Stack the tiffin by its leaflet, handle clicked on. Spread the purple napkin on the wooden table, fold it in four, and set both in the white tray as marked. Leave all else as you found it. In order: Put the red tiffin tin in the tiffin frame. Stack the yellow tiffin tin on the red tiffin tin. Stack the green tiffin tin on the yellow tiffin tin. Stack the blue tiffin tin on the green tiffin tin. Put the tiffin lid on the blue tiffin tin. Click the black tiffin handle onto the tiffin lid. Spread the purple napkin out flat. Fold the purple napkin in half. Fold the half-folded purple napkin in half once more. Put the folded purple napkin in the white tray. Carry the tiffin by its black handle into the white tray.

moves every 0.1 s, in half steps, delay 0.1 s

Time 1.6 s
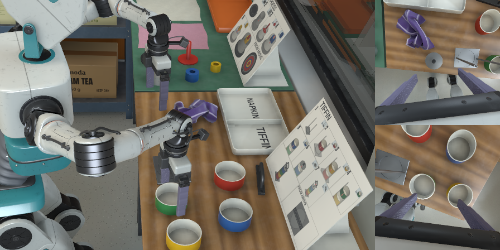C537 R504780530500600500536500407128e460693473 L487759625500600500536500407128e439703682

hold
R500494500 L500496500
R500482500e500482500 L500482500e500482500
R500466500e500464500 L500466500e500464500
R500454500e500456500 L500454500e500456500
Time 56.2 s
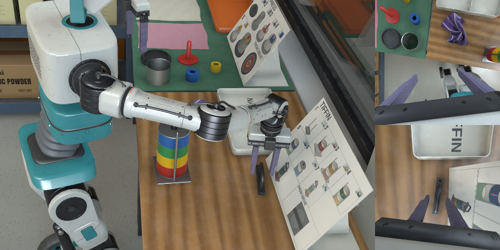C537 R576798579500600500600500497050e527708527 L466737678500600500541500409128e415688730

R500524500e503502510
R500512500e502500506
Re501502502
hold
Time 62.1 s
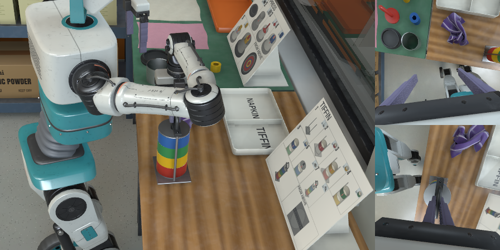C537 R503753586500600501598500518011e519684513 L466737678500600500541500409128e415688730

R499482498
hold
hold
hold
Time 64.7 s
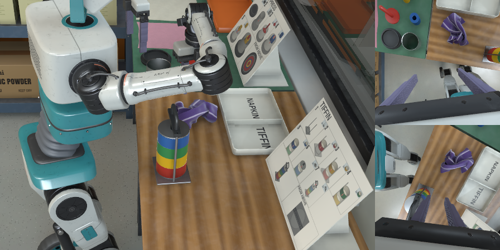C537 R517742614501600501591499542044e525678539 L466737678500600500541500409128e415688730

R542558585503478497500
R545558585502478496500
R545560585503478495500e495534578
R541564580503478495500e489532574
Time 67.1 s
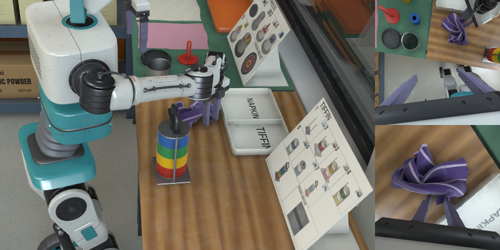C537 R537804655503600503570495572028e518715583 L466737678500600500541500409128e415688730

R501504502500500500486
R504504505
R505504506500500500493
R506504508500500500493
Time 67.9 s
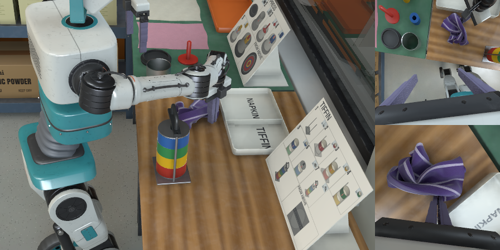C537 R539804657503600503570495572002e516716585 L466737678500600500541500409128e415688730

hold
hold
R500502500500506500500 L509510492500498500460
R500500500500512503500 L520522483500496500460
R500494500500520506500 L532536470503494500460
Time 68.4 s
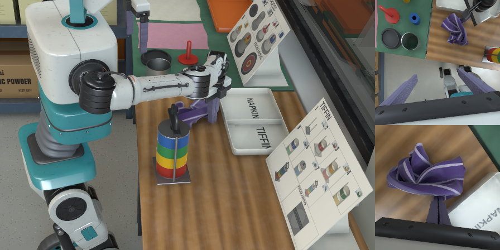C537 R539804657503600504571495570002e516716585 L466738677500600500541500409128e416688730

R500490500500528506500 L543548458503492500460
R502486499500534506500e500488503 L552558451502490499460
R502486499500536506500 L556562448502488499464
R500488500500536506500 L556564445502488499500
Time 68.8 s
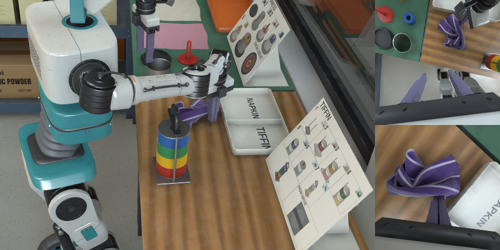C537 R539801657500600503585499552002e516715586 L477750667500600502548502412048e434691724

R498490501500536506500 L556564445502488499500
R500490500498536507500 L557564447502490499500
R500492500498536507500 L557564447502490496500e566524455
R500494500498536507500 L557564447502488496500e562522450
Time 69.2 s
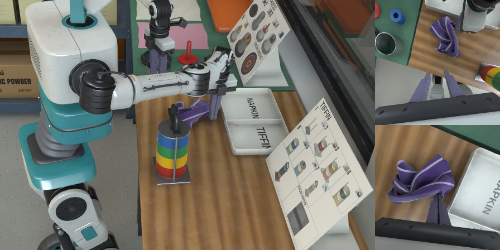C537 R539799657496600503595503530002e516714587 L488762657499600504554504416043e448695717

R500494500497534505500 L556566448502488499500
R500496500497532505500 L556568448502488499500
R500496500497530505500 L555566451502490496500
R500498500498524504500 L551564455502490496500
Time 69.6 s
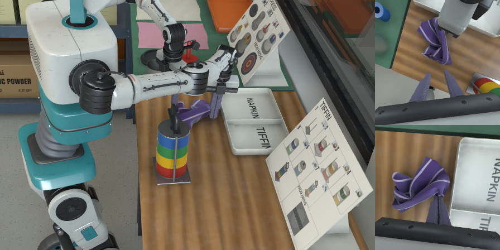C537 R539798657492600502600508504002e515715588 L500777645499600506562505421043e461701705

R500500500500516503500 L545562460500492497500
R500500500498508501500 L531550471500494497500
L517534486
L507516496
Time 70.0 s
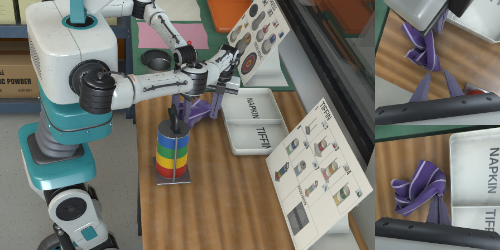C537 R539798657490599502599510491002e514715589 L509790636500600507566505425043e469709694

hold
L502500499
hold
L500502500500500500496
L501508502
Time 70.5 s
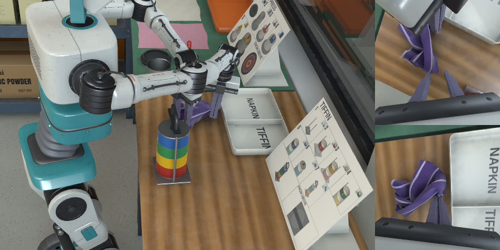C537 R539798657490600502599510491002e514715589 L510792636500600507567505425043e469710693

L501516502
L503528503e500508497
L503538503
L503540503
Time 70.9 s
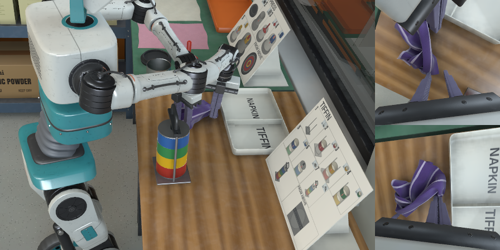C537 R539798657490600502599510491002e514715589 L510796636500600507566505425039e469712693

L501536504
L501526504
L498518501500500500487
L498510501
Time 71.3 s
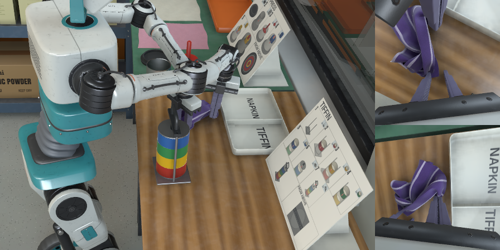C537 R539798657490600502599510491002e514715589 L511803637500600507567505425039e469716692

L497506503500500500474
L497506505
L494504508501500502467
L489504512
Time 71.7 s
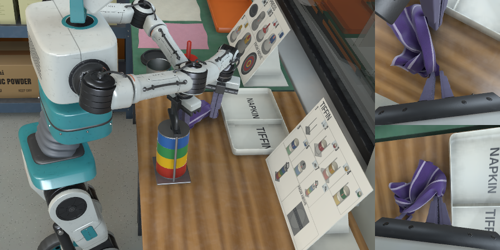C537 R539798657490600502599510491002e514715589 L511804637501600506566504425005e469716692

L492504509
L495504507
hold
hold
L497492503
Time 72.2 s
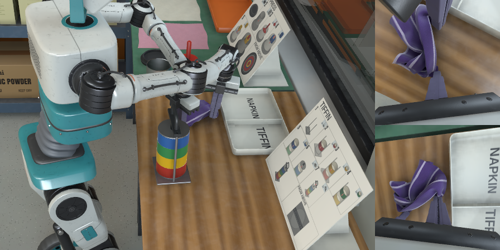C537 R539798657490600502599510491002e514715589 L509804638500600507566505425000e468716694

L497480500500498500520
L500464497
L500454497500500500540
L500458497500500500531e503472503
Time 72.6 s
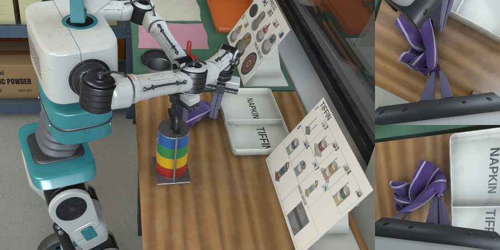C537 R539798657490599502599510491002e514715589 L509798638501600507567505426023e468714694

L500466497
L499482498
hold
hold
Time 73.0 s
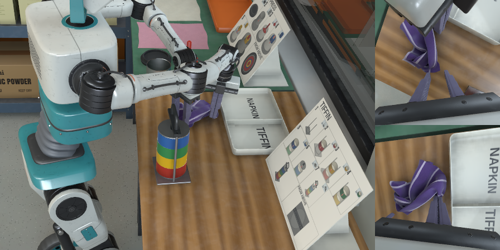C537 R539798657490600502599510491002e514715589 L509792638501600507567504426043e468710695

L502508499500500503494
L502518499498500504500
L502530499497500505500
L503538500495500504500
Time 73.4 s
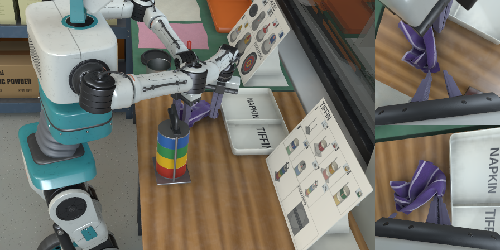C537 R539798657490600502599510491002e514715589 L509796638498600505567505426037e468712694

L502538499497500503500
L500534500
L500526500
L500516500500500500488
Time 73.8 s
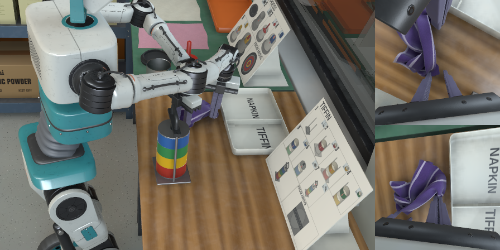C537 R539798657490600502599510491002e514715589 L509803638496600504567506426037e468716693

L498508501
L497506503500500500475
L497506505
L494506508500500500462
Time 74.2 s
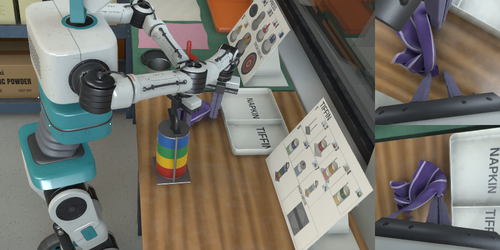C537 R539798657490600502599510491002e514715589 L509804638497600504567505426034e468717693

L491504511
L491506508
L494506505
L495506504
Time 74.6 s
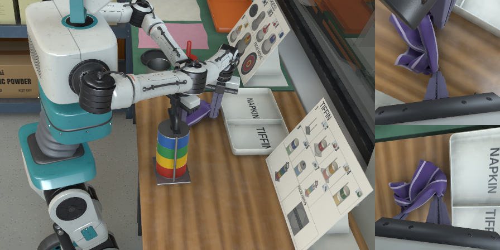C537 R539798657490600502599510491002e514715589 L508804639497600504567504426001e467717695

hold
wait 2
R503486500 L497492505501502502500
R507470499 L496472508501506502500e499476508
R513446497 L500442513499514498500
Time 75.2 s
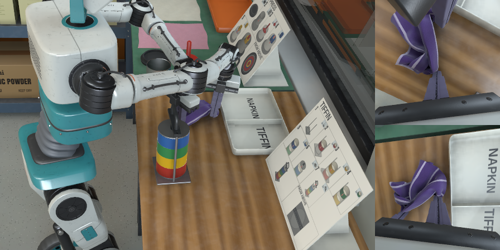C537 R539796657490600502599510491002e514714589 L508802640497600504566505425001e467716695

R516428494502498499500e515456490 L501420517499522498500
R520424493 L504416523500528497500
R525430489500498500500 L505422530500532497500
R528442490499496498500 L506432532500536497500
